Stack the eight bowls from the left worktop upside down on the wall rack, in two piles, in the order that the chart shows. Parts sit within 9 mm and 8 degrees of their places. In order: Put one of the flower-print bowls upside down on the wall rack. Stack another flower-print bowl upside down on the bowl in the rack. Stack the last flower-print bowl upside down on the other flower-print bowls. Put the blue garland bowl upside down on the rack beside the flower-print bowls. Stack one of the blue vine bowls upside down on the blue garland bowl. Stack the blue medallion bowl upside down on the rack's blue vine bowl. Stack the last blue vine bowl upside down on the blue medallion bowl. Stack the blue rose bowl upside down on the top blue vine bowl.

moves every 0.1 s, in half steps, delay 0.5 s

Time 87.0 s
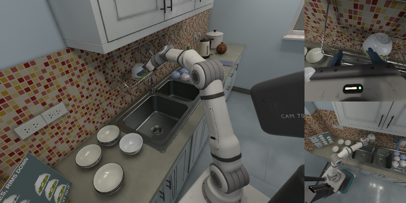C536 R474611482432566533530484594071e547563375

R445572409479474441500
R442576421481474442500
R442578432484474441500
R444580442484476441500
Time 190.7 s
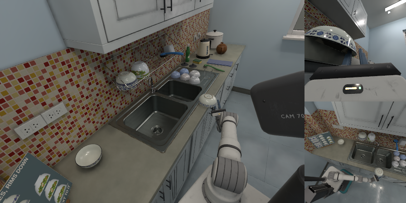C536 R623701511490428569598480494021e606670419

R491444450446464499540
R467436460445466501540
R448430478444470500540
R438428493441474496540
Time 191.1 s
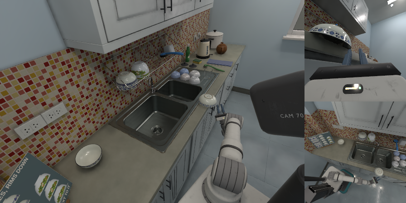C536 R632707503484438577598479503021e617661414

R438432504443482495540
R440440514449492493537
R448456526460498492500
R456470531472500495500
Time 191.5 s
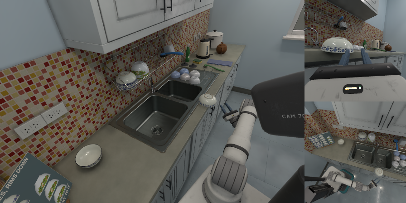C536 R629696493464470588593487533044e623626407

R469486532484500497500
R479494528
R491500516
hold
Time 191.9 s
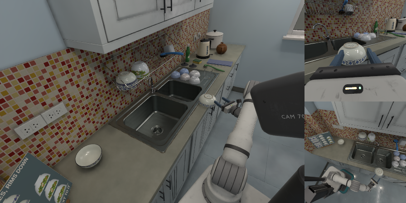C536 R616682495455506589589500545080e613598400

R500500500
hold
R499502502
R493506512
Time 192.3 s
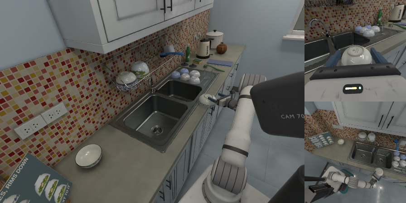C536 R610679501455516588589502545095e608595401

R485512526
R480516537
R479518539
R481516535
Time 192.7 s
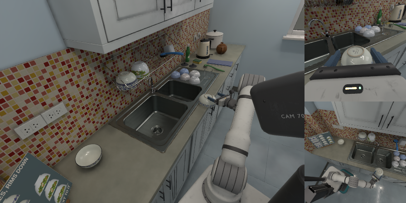C536 R610680501455516588589502545095e608596401

R486512529
R493508517
R496504509
hold
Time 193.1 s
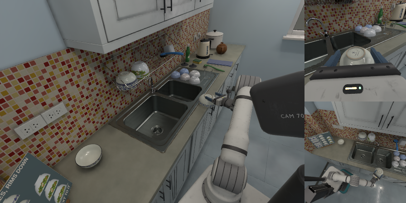C536 R606683508455516588589502545095e606600406

R499500502
R500500500500500500464
hold
hold
